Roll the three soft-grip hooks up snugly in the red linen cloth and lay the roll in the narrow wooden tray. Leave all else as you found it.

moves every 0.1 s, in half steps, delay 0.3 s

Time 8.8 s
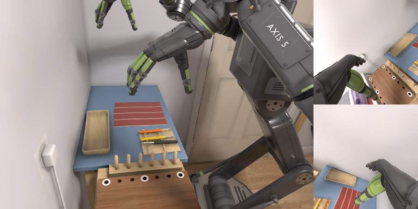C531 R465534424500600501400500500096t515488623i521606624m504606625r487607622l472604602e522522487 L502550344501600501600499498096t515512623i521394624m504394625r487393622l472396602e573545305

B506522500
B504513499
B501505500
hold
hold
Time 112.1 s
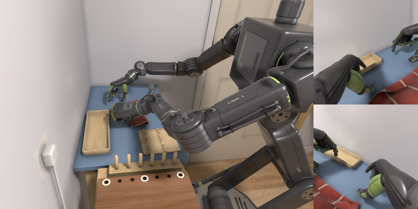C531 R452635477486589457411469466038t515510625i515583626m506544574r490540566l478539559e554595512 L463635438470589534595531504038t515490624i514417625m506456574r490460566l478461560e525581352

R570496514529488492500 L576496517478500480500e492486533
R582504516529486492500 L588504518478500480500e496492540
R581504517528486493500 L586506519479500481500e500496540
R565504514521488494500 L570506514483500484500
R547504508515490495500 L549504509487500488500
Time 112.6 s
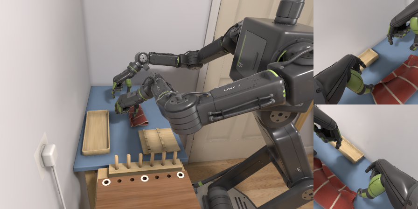C531 R463630481495599485412489453038t515510625i515583626m506544574r490540566l478539559e559587523 L476630441490599512599511499038t515490624i514417625m506456574r490460566l478461560e520572361

R526500502509494495500 L527500504494500492500
hold
hold
hold
hold
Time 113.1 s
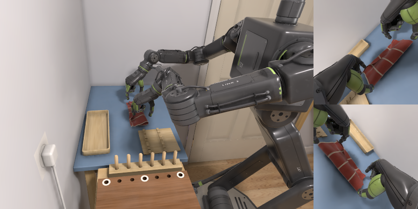C531 R476631484500600500417500445038t515510625i515583626m506544574r490540566l478539559e564585528 L490631444500600500600500498038t515490624i514417625m506456574r490460566l478461560e521572366

hold
L501498497
R501496497
hold
R501498497
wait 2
R502496495495502503500 L491498496509500509500
R499496489488504504500 L480500492520500517500
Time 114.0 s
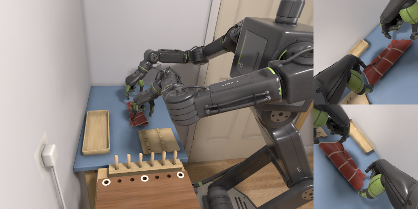C531 R476631484501600500417501445038t515510625i515583626m506544574r490540566l478539559e564585528 L490631444501600500600499498038t515490624i514417625m506456574r490460566l478461560e521572366

R498496487483506502500 L475500490528500519500
R499494485479508504500 L472500489530498523500
R499496485479508504500 L470502490530498523500
R499496485479506504500 L471504492530500523500
R499496485479506504500 L470510490527500522500e514522470
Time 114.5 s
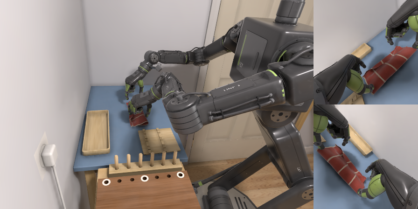C531 R475630482499600491415494448038t515510625i515583626m506544574r490540566l478539559e565586528 L485631443489598515599511500038t515490624i514417625m506456574r490460566l479461560e521575360

R499496485479508504500 L471516492522500518500
R499496485479508504500 L476522497514500511500
R500496487479506504500 L480526497
R500496487479506504500 L478516500
R499498485479506504500 L477506503
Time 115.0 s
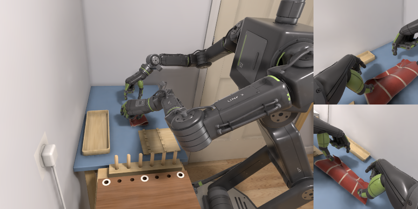C531 R474630477494595470411481458038t515510625i515583626m506544574r490540566l478539559e570589527 L475635442471588538596529505038t515490624i514417625m506456574r490460566l479461560e526582351

R495500482482506505500 L478498509
R495502482487504502500e498510492 L480494514
R494502483494502501500 L482494518
R493502486 L485494523
R493504486 L489492526e495490534
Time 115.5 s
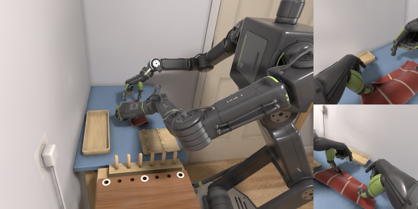C531 R473630473489589455410472466038t515510625i515583626m506544574r490540566l478539559e572593525 L469637444471588538596529505038t515490624i514417625m506456574r490460566l479461560e526583354

R493504486500500500500 L491492527e495490534
R493504486 L494492528e497494533
R494504488 L497494524
L498494514
hold
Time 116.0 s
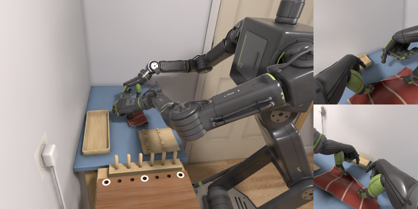C531 R471631470489588454410471467038t515510625i515583626m506544574r490540566l478539559e570594523 L465636451471588538596529505038t515490624i514417625m506456574r490460566l479461560e525581362

hold
L504498498
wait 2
R494506492 L501500497
R486514485 L500502496
R482516482 L497504495
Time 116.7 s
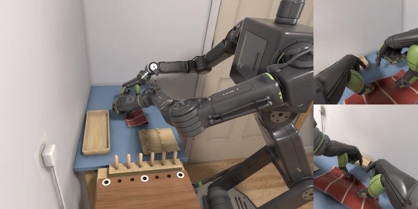C531 R470632468489588454410471467038t515510625i515583626m506544574r490540566l478539559e569595522 L465636454471588538595529505038t515490624i514417625m506456574r490460566l478461560e525581366

R481514485 L496504493
R478512489 L499504494
R478510493 L499504494
R479502502
R479500511
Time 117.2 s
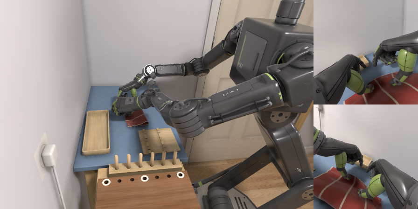C531 R465636465489588454410471467038t515510625i515583626m506544574r490540566l478539559e565597517 L464637453471588538595529505038t515490624i514417625m506456574r490460566l479461560e525581366

R478498518
R480498522
R482498527
R483498529
R486496530
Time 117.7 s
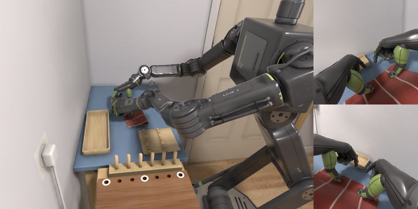C531 R459637468489588454410471467038t515510625i515583626m506544574r490540566l478539559e559597514 L464638453471588538596529505038t515490624i514417625m506456574r490460566l479461560e525582365

R487496527
R486496525
R482496522
R480498517
R479494511 L503496496499500498500
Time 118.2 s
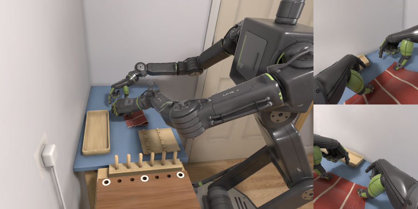C531 R454637476489588454410471467038t515511625i515583626m506544574r490540566l478539559e555595513 L464638453471588538596529505038t515490624i514417625m506456574r490460566l479461560e525582365

R486480503511500499500 L502484490493500495500
R496464497521498496500 L503468480484502490500
R513458498529496496500 L514460475478502487500
R533466499533494494500 L528462475476500483500e479456495
R557480502531492495500 L551476481474500480500e485464501
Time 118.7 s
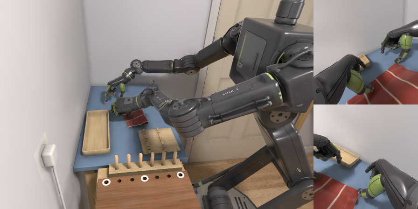C531 R449635479490590458410474465038t515511625i515583626m506544574r490540566l478539559e550592511 L464636451474590535596526504038t515489624i514417625m506456574r490460566l478461560e524580365

R578494507529488494500 L572492488474500480500e491478509
R588500509530486494500 L583500491476500479500e496488513
R585500508529486494500 L581498492477500480500
R567500504522488495500 L565498491481500485500
R548500502515492495500 L546500494486500489500
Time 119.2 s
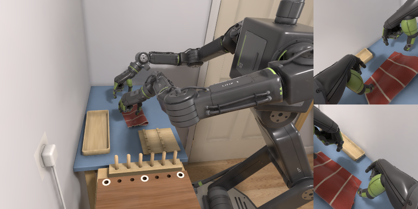C531 R465630482497599488413491451038t515511625i515583626m506544574r490540566l478539559e559585525 L479631445492599511600508499038t515489624i514417625m506456574r490460566l478461560e520571364

R525498501509496495500 L525500496492500493500
hold
hold
hold
R504512500500502500500 L504512498500498500500
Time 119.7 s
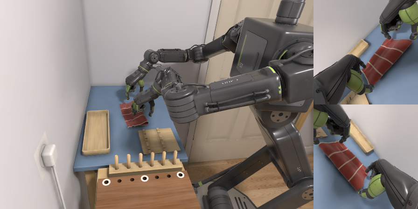C531 R476631484500600501416501445038t515511625i515583626m506544574r490540566l478539559e564583530 L490631444500600500600500498038t515489624i514417625m506456574r490460566l479461560e520571367

R507526501 L504528495500496500500
R507534501500502500500 L504532495
R504530500 L504528498
R504524498 L502524499
R501516497 L502518499
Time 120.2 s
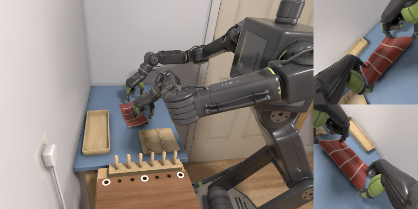C531 R477636485501600500416501446038t515511625i515583626m506544574r490540566l478539559e565584529 L490636443501600499600499500038t515489624i514417625m506456574r490460566l479461560e521574367

L501508497
R504500498
hold
hold
Rt500504500i500496500 Lt500495500i501506500
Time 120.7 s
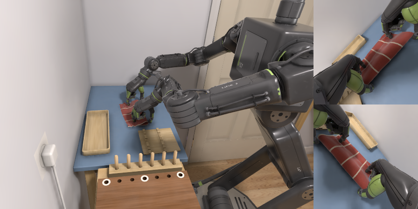C531 R477640484501600500416501446038t515511625i515583626m506544574r490540566l478539559e565586528 L490640443501600499600499500038t515489624i514417625m506456574r490460566l479461560e522576368

R499498498
Rt500504500i500496500 Li500505500
Rt500504500i500495500 Lt500496500i500505500
Ri500495500
Rt500504500i500494500 Lt500496500i500504500
Rt500504500i500494500 Lt500496500i500504500
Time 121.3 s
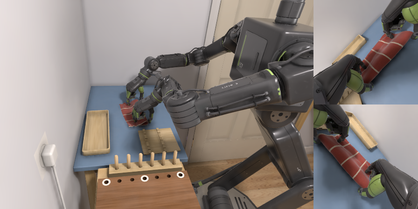C531 R476640484501600500416501446033t515514625i515580626m506544574r490540566l478539559e565586528 L490640443501600499600499500031t515485624i515422625m506456574r490460566l479461560e522576368

Rt500504500i500494500 Lt500496500
Rt500505500i500493500 Lt500496500i500504500
Rt500505500i500493500 Lt500496500i500504500
Rt500505500i500493500 Lt500496500
Rt500505500i501492500 Lt500496500i500504500
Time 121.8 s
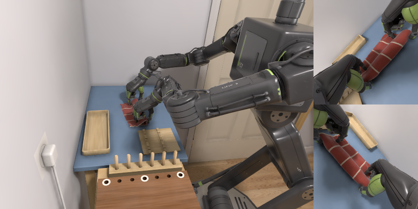C531 R476640484501600500416501446024t515520625i515573626m506544574r490540566l478539559e565586528 L490640443501600499600499500022t515480624i515428625m506456574r490460566l479461560e522576368

Rt500505499i501492499 Lt500496500i500504500
Rt500506499i501491499 Lt500496500i500504500
Rt500505500i501493500 Lt500495500i500504500
Ri500494500 Lt500495500i500504500
Rt500504500i500493499 Lt500496500i500504500
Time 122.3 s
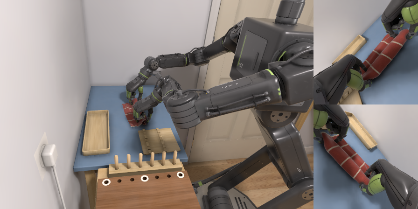C531 R476640484501600500416501446010t515528624i516562626m506544574r490540566l478539559e565586528 L490640443501600499600499500013t515473624i515434625m506456574r490460566l479461560e522576368

Rt500505500i501492499 Lt499495500i500505500
Rt500506500 Lt499495500i500505500
Rt500506500i501494499 Lt500495500i501505500
Rt500507499i501493498 Lt500495500i501506500
Rt501509499 Lt500495500i501506500
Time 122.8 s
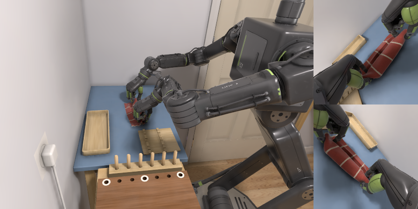C531 R476640484501600500416501446002t515532625i516555626m506544574r490540566l478539559e565586528 L490640443501600499600499500005t515468625i515438626m506456574r490460566l479461560e522576368

Rt500505499i500497499 Lt500495500i501506500
Rt501510497i501493498m500500499r500500499 Lt500494500i501507499
Rt501514496i502488496m500500497r500500497l501501498 Lt500492499i501508498
Rt502517495i503486495 Lt500491499i500505499
Rm500500497r500500497l501501497 Lt501492498i501508498
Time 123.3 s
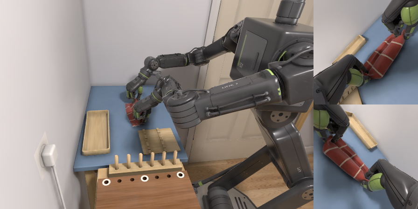C531 R477640485501600500416501446000t515534626i516552626m506544574r490540566l478539559e565586528 L490640443501600499600499500000t515462625i516444627m506456574r490460566l479461560e522576368

Rt501512496i501490496m500500497r500500497 Lt502488496i502513496m500500498r500499498l500500498
Rt501511497i499491497m500500497r500500497l500500498 Lt502482494i503518493m500500497r500500497l501500497
Rm500500497r500500497l500500498 Lm500500497r500500497
Rm500500497r500501498l500500498 Lm500500497r500500497l501499497
Rt501512497l500501498 Lm500500497r500500497
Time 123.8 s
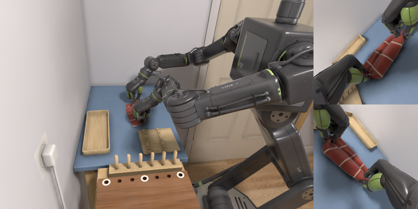C531 R476640484501600500416501446000t515535625i519551626m506544570r490540562l479540556e565586528 L490640443501600499600499500000t514461626i516446626m506456574r490460566l478461559e522576368

Rr500502499 Lm500500497r500500497l500500498
R499498498 L499500498m500500497r500500497l500500498
Lm500500497l500500498
Rt501513497i501491497 Lm500500497r500499497l500499498
R499498498 L499498498m500500497l500499498
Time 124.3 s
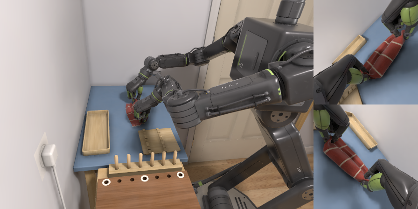C531 R477640484501600500416501446000t514535626i517551625m506544566r490541559l478541553e565586528 L490640443501600499600499500000t514460626i516446626m506456569r490460561l479460555e522576368

Ri502490496r500500499 L498498496m500500497
Rt502514496m500501499l500500499 Lm500499498r499499499l500499499
R501498497m500501498
Rt502514495i502487495r500501498 Lr500499499
R500498496m500500498l500501499 L499500498r500499499
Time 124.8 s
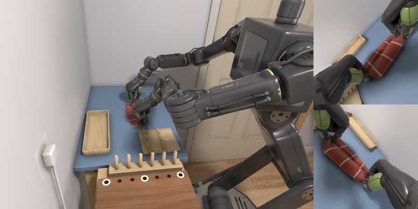C531 R476640484501600500416501446000t514536626i517552626m506544566r490542559l478541553e565586528 L490640443501600499600499500000t514460626i516446626m506456564r490459557l478459552e522576368

R498498496i502486495 Lr500498499
Rt502515496 L501498497
L501498497
R501498497t502516495i502487495
Ri502486495 L499500498
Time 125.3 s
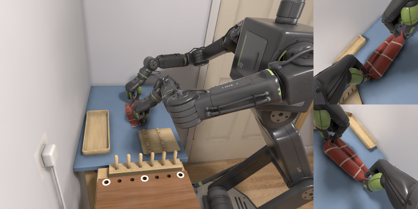C531 R476640484501600500416501446000t514536625i517551626m506545563r490543557l478542552e564586527 L489640443501600499600499500000t514460626i516446626m506455563r490457556l478458551e522576368

Rt502517494i502485494
hold
hold
Rt502519494
hold
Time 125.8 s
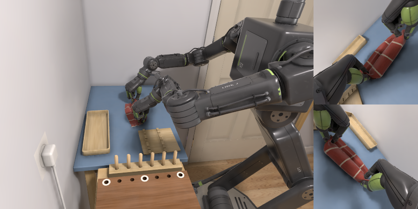C531 R475640484501600500416501446000t514535626i517550625m506545563r490543557l478542551e564586527 L489640443501600499600499500000t514460626i516446626m506455563r490457556l478458551e522576368

hold
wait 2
R502492499 L502492499
R502484499 L502484499
R500474500 L501474497
R500468500 L502470495
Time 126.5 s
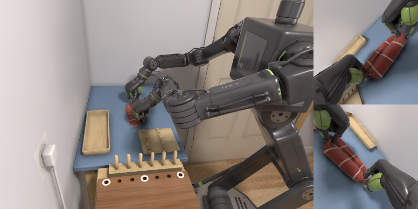C531 R475640484501600500416501446000t514535625i523548625m506545563r490543557l478542551e564586527 L489640443501600499600499500000t514460626i516446626m506455563r490457556l478458551e522575368

R502464499 L502468495
R502468499 L503468496
R500478500 L503478496
R502490499
hold
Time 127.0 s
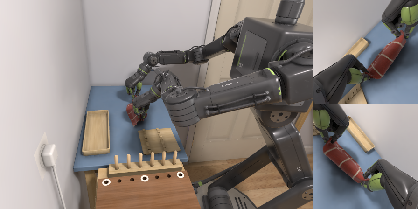C531 R475632484501600501416501446000t514536625i523548625m506545563r490543557l478542551e564583529 L489632443501600500600499500000t514460626i516446626m506455563r490457556l478458551e521573366

hold
hold
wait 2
R495480482 L497480481
R491464464t503517495i497488495 L490464463i503517494
R483466441501502502500i497489495 L481466440
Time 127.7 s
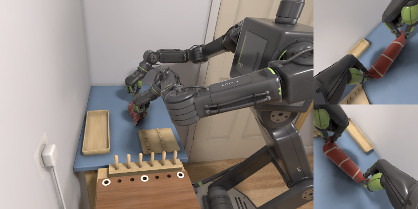C531 R475631484501600500416501446000t514536625i523548625m506545563r490543557l478542551e563583529 L489632443501600499600499500000t514460626i516446626m506455563r490457556l478458551e520572366

R479478428e459508467 L478478426t502484495
R476490418500502500500t503516495 L473490417502502499500
R476500418 L473500415500504500500e505484421
R475504416500502500500 L470504414500504500500
R471504421 L467504418
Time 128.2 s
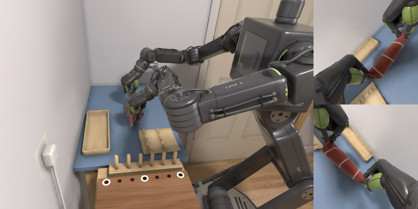C531 R471625471500600501415501447000t513537625i521550625m506545563r490543556l478542551e557584524 L484626429501600500600499500000t515461626i518447626m506455563r490457556l478458551e519569355

R461506432499502503500 L459506429499502503500
R450508447 L450508445
R442510465500502504500 L441510463499500503500e500492491
R437508478498502505500 L436510476499500503500e495492507
R438506484 L438506484500500504500e494496514
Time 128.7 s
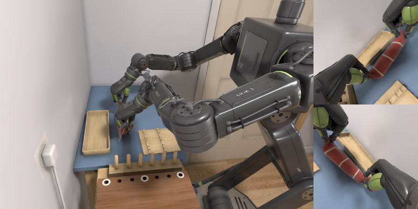C531 R461627450500600500414500449000t513537625i521551626m506545563r490543556l478542551e545588509 L474628408500600500600500497000t515461626i518447626m506455563r490457556l478458551e522566336

R444504486500500504500 L444502486500500504500
R452508489500500504500 L451506487
R461512490 L459512490499500503500
R471516492499500503500 L470518490
R478520496 L478522493499500503500
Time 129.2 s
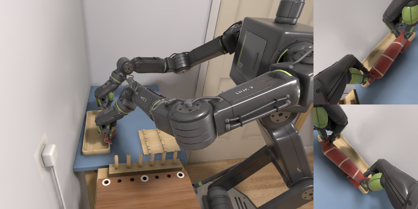C531 R445630445497600500414498450000t513537625i521551626m506545563r490543556l478542551e534586495 L457630403497600499600502497000t515461626i518447626m506455563r490457556l478458551e521565336

R482522496 L484522495
R485518497499500503500 L487520496
R492510497 L492510497
R500502500501500502500
hold
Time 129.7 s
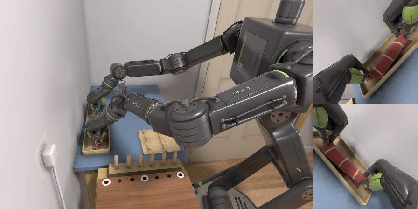C531 R437636443496600499414496450000t513537625i521551626m506545563r490543556l478542551e529583486 L449636401496600499600504497000t515461626i518447626m506455563r490457556l478458551e521567340

hold
hold
hold
hold
hold
